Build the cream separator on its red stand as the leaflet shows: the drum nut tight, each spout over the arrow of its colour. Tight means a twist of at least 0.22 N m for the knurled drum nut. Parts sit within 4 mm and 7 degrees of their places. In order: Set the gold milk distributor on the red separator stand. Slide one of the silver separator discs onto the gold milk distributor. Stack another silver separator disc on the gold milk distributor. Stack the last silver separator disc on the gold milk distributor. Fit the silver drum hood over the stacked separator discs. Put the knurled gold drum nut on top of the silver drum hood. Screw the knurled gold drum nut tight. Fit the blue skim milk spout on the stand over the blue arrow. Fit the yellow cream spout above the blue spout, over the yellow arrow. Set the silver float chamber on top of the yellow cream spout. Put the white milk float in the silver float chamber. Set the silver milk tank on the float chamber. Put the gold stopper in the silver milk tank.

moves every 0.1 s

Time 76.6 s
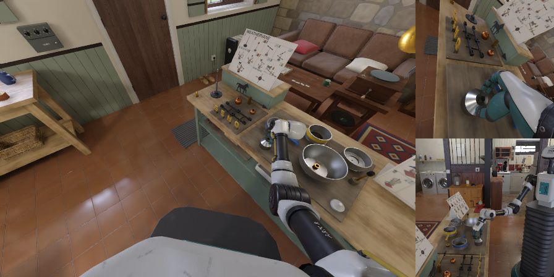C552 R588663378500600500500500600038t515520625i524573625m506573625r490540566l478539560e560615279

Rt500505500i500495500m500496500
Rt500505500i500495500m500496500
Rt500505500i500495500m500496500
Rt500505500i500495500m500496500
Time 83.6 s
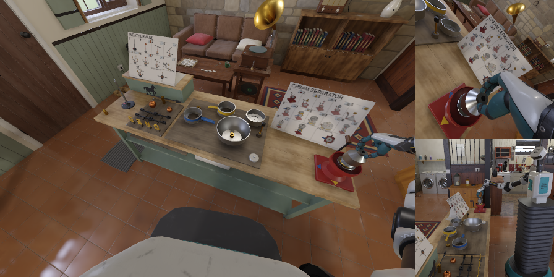C552 R669632334500600501498499600024t515528625i524566625m506567625r490543556l478542551e613589255

hold
hold
R498496499
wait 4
R498499499
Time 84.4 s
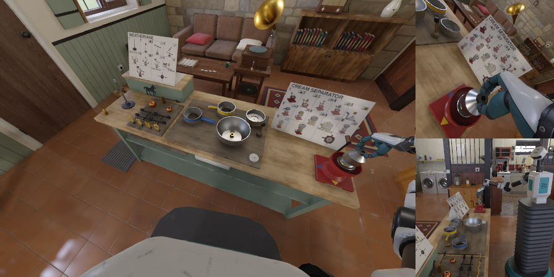C552 R669631334500600501498499600024t515528625i524566625m506567625r490543556l478542551e613589255

R498501499
R498503499
R498503498
R498503498
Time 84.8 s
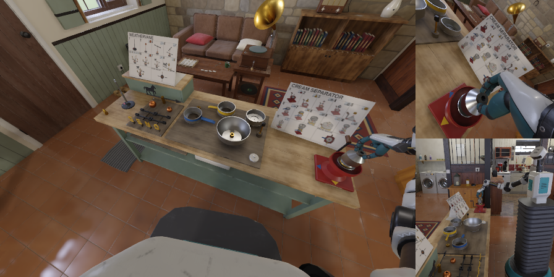C552 R669633334500600501498499600024t515528625i524566625m506567625r490543556l478542551e613590256

R499503498
R499503499
R498502499
R498502499
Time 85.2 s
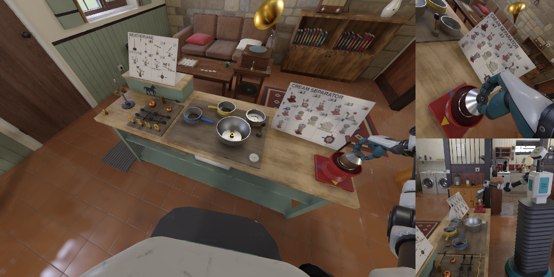C552 R669636334500600501498499600024t515528625i524566625m506567625r490543556l478542551e612590256

R498503498
R498503498
R498503498
R498503499
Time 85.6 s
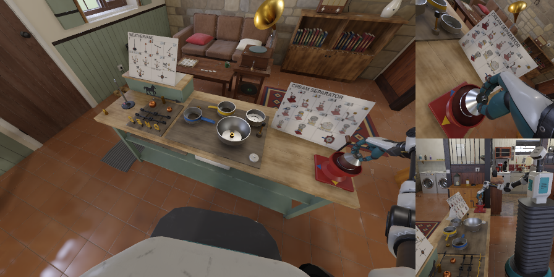C552 R669638334500600501498499600024t515528625i524566625m506567625r490543556l478542551e612591256

hold
R498499499499500500500
hold
hold
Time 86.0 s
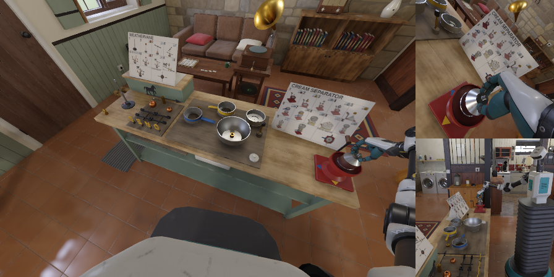C552 R669639334500600500498500600024t515527625i524566625m506567625r490543556l478542551e612591258

R498498499t503514496i499493498m500494497
Rt501505499i500497499m500498499
Rt500499500i500501500m500501500
R498496499t500497500i500503500m500503500
R497487498t500496500i500505500m500505500
R496478499t500489500i500511500m500511501r500499502l500500502
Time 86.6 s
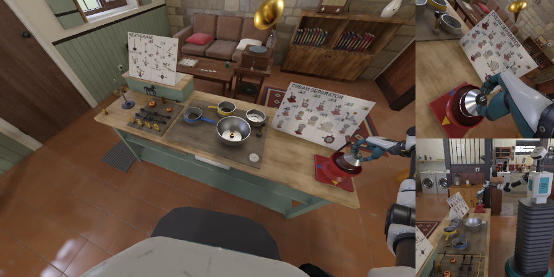C552 R669636334500600500498500600033t515523625i524571625m506571625r490543556l478542551e612590257

R487475504t500492500i500508500m500507501r500498506l501498505
R476478511500499500500r500499504l501497504
R469485515500497500500r500499502l500498504
R469493515500496500500r500500502l500500503
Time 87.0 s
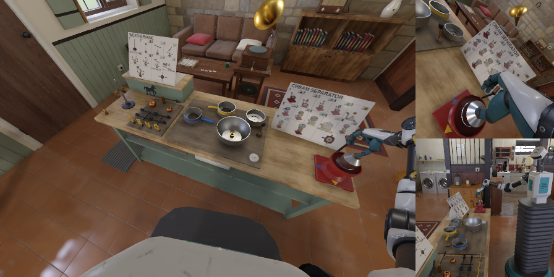C552 R660629339501600500496500600046t515516625i524577625m506577626r490541561l478539557e612592255

R479498510
Rr500500502l501500502
Rr500500502
Rr500500502
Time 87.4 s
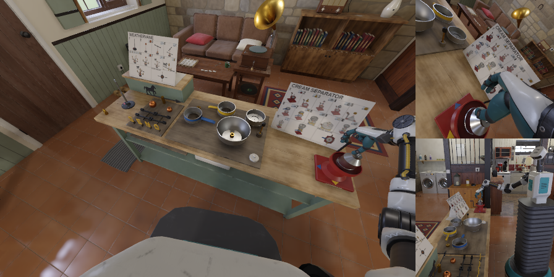C552 R657630341500600500495500600046t515516625i524577625m506577626r490541564l479539559e610594256

Rr500500502l500500501
B502501502
Rr500499501 B507506508
B514513517
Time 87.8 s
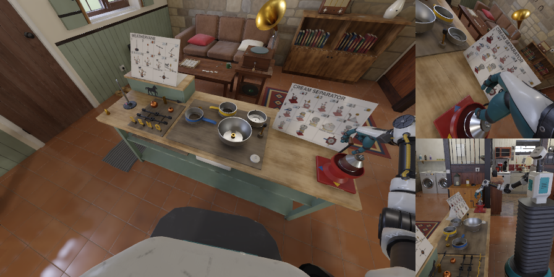C551 R656629342500600500495500600046t515516625i524577625m506577626r490540566l479539560e610594256

Rr500500501 B521520527
R496498504 B528526536
B534532544
R498499501500500500500 B539538550
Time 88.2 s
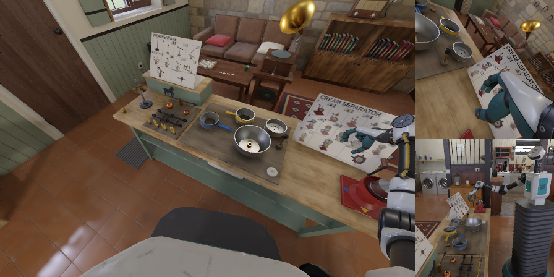C551 R656629342500600500494500600046t515516625i524577625m506577626r490540566l479539560e611594252

B542542555
B544544558
B546545561
B547545560
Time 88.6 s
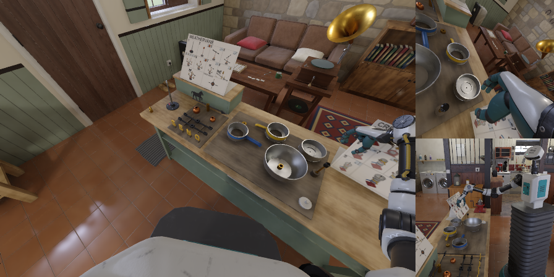C552 R656629341500600500494500600046t515516625i524577625m506577626r490540566l479539560e612594250

B546545559
B543542556
R499497497 B540539552
B535534546
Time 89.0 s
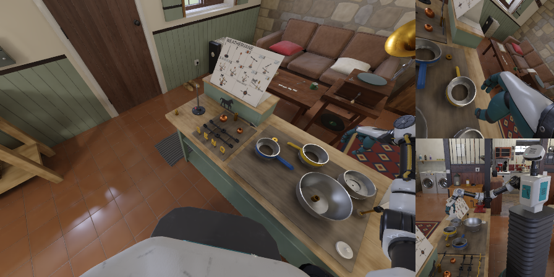C552 R657629340500600500494500600046t515516625i524577625m506577626r490540566l479539560e613594250

B530529540
B524523531
B517516522
B510509512
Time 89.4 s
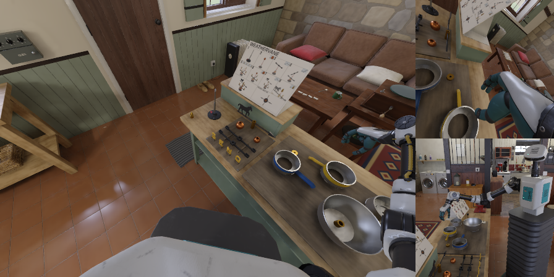C552 R657629340500600500494500600046t515516625i524577625m506577626r490540566l479539560e612594252

hold
hold
hold
hold
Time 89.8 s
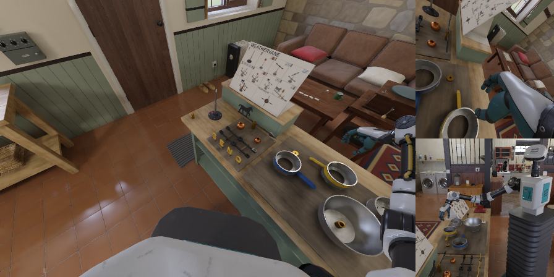C551 R657629341500600500495500600046t515516625i524577625m506577626r490540566l479539560e610594256

hold
hold
hold
hold
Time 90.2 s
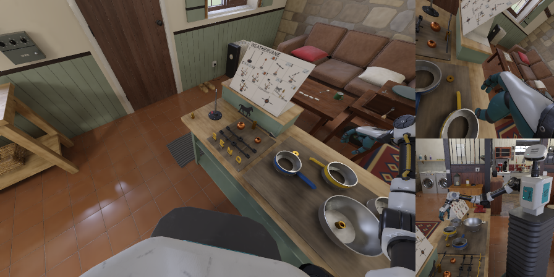C552 R657629341500600500494500600046t515516625i524577625m506577626r490540566l479539560e611594256

hold
R489510505500499500500
R479523513500498500500
R470534518500497500500
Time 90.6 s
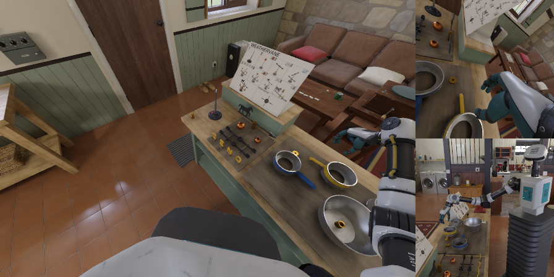C551 R652636345500600500493500600046t515516625i524577625m506577626r490540566l479539560e608597258

R468537520500497499500
R467539521500496500500
R467539522500496500500
R467539521500497500500
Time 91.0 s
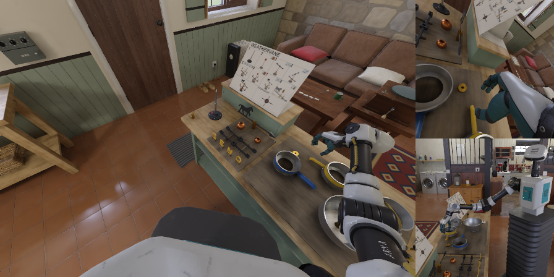C552 R639653353500600500487500599046t515516625i524577625m506577626r490540566l479539560e598604265

R467539520500497499500
R470533518501497499500
R474528516501497499500
R484516509
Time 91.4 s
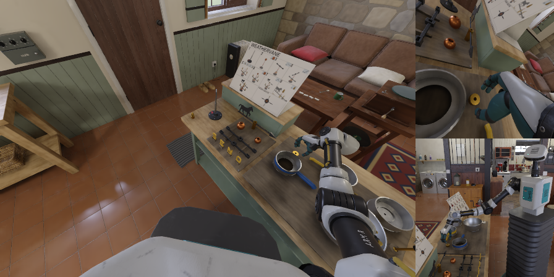C552 R628667361500600500483500599046t515516625i524577625m506577626r490540566l479539560e589607272

R494504503
R499498499500500500500
R499498498
hold
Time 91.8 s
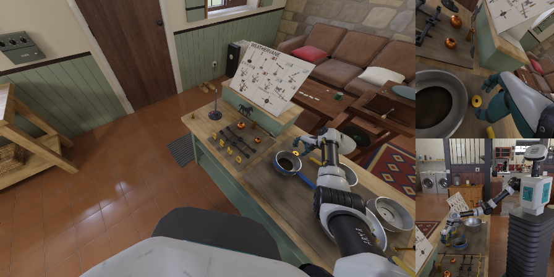C552 R627667361500600500483500599047t515516625i524577625m506577626r490540566l479539560e587606274

R499504499
R500515500
R500521500
R499519499
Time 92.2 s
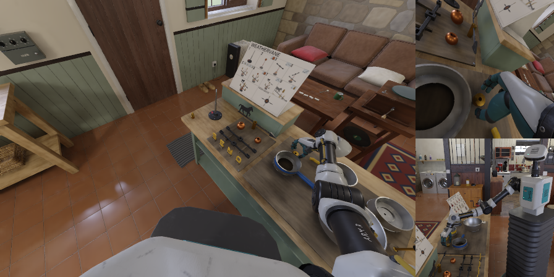C552 R628674361500600500483500599047t515516625i524577625m506577626r490540566l479539560e587604277

R499512498
R498505498
hold
hold
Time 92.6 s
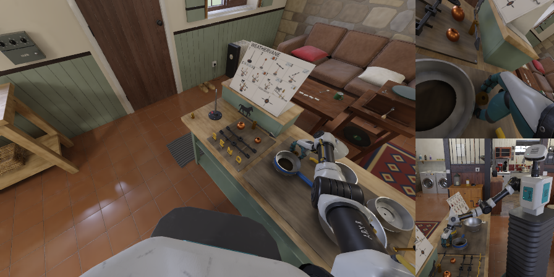C552 R628677361500600500483500599047t515516625i524577625m506577626r490540566l479539560e586602279

hold
R499498499t500506500i499495500m500495500
R499499499
Rt500505500i500495500m500495500
R498498499t500505500i500495500m500495500
